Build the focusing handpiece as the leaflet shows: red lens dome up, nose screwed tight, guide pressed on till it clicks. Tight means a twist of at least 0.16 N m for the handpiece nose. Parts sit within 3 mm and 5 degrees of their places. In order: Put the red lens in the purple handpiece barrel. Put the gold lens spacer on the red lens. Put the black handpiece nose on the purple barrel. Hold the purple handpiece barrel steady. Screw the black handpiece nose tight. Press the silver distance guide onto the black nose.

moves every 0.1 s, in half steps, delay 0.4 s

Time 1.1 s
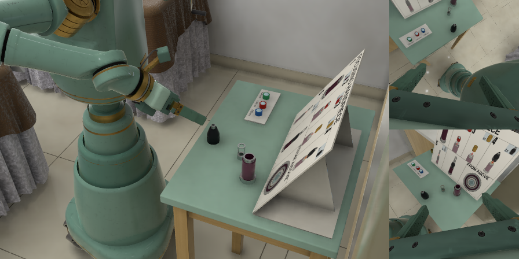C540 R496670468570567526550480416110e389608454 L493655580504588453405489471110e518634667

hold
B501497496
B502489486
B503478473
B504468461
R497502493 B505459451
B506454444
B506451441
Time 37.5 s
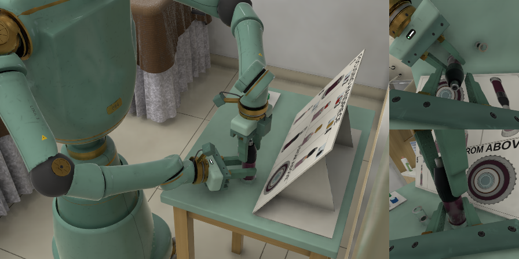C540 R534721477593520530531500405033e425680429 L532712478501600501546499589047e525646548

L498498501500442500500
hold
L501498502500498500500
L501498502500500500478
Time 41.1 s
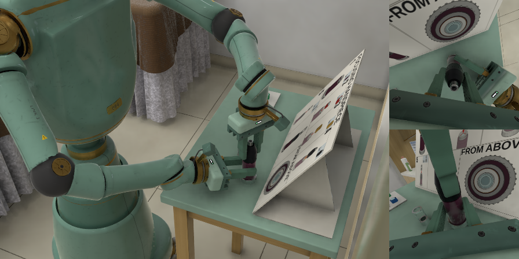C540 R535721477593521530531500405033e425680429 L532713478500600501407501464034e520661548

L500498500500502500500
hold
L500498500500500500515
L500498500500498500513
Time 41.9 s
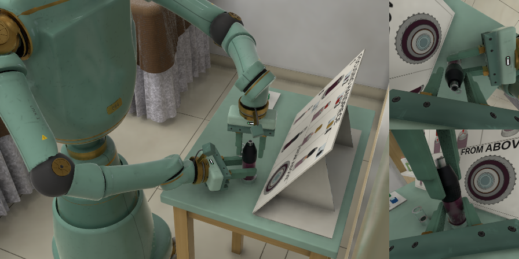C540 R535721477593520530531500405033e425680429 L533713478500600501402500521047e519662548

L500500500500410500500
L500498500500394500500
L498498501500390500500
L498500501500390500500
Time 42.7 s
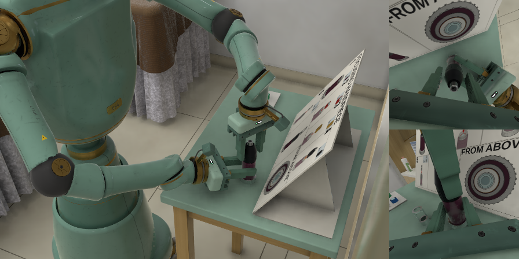C540 R534721477593520530531500405033e425680429 L532713478501600501429501429047e521660548

L500500500500390500500
L498500501500392500500
L498498501501392502500
L501498502501390502500
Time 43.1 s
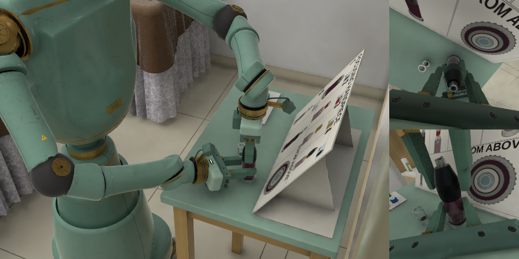C540 R534721477593520530531500405033e425680429 L533713478500600501505501400047e522657549

L500500500500390500500
L498498501502392499500
L498498501501392502500
L498500501501390502500
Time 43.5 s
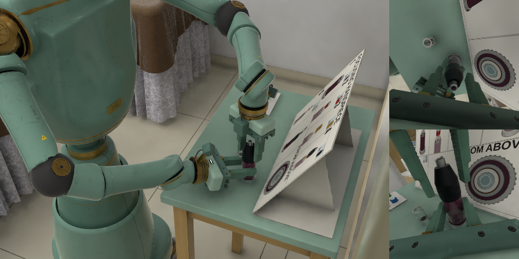C540 R534721477593520530531500405033e425680429 L533713478500600500577500436047e523654549

L498498501500390500500
L498498501500392500500
L500498500500392500500
L501500502501392502500
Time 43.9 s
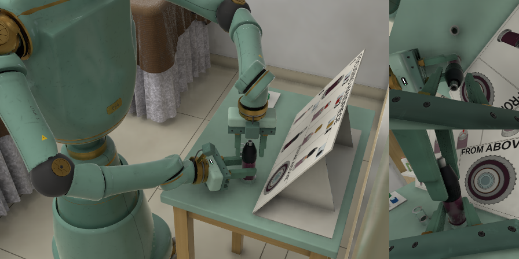C540 R534721477593520530531500405033e425680429 L533713478500600501599499514047e524651549

L498500501501390502500
L498498501500390500500
L498498501500392500500
L500498500500390500500
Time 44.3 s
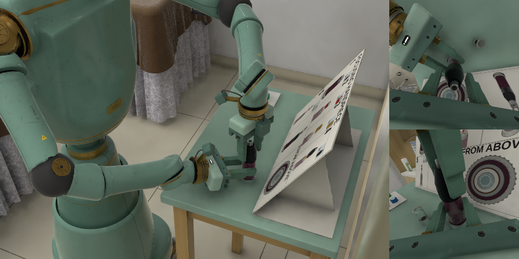C540 R534721477593520530531500405033e425680429 L533713478500600501556499583047e524648548

L500500500500402500500
L498500501500442500500
hold
hold
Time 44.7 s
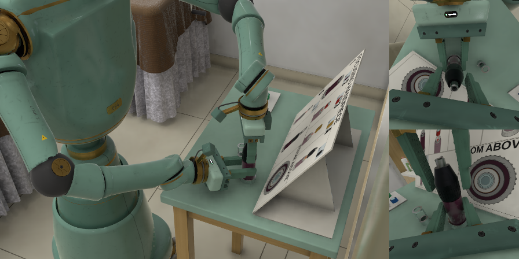C540 R534721477593520530531500405033e425680429 L533713478501600501476499597047e525644548

L501498502500500500478
hold
hold
hold
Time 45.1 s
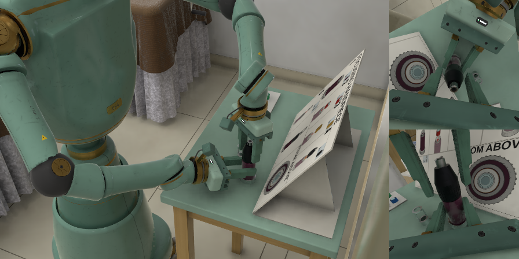C540 R534721477593520530531500405033e425680429 L532713478501600501452500588047e525643548

L500498500500512500500
L500498500500552500500
L500498500500590500500
L500498500500606500500
L500498500500610500500
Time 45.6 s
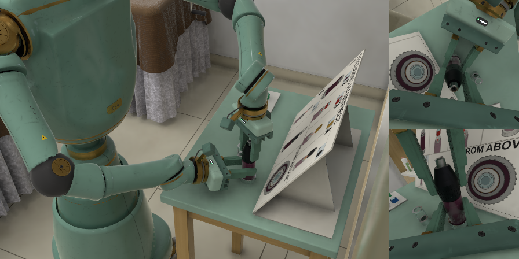C540 R534721477593520530531500405033e425680429 L532713478500600501453500588034e525643548

L500498500497608499500
L500498500498608501500
L500498500500608500500
L499498498498608501500
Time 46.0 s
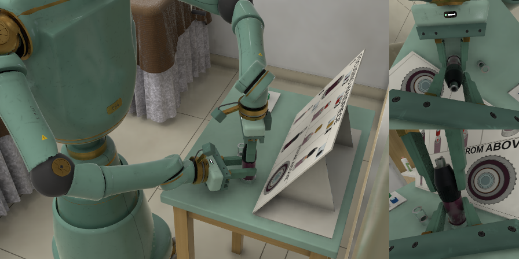C540 R535721477593520530531500405033e425680429 L532713478500600501518499598034e524647548

L499498498498610501500
L499498498498610501500
L499498498497610499500
L499498498497610499500
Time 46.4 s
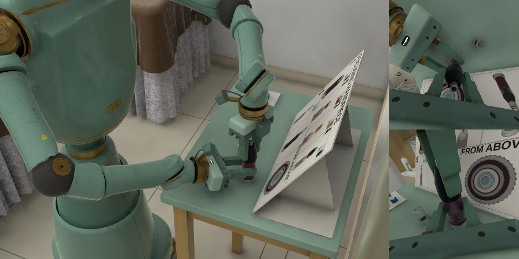C540 R535721477593521530531500405033e425680429 L532713478500600501585499553034e524651549

L500498500498610501500
L500498500498608501500
L497498499500610500500
L497498499500610500500
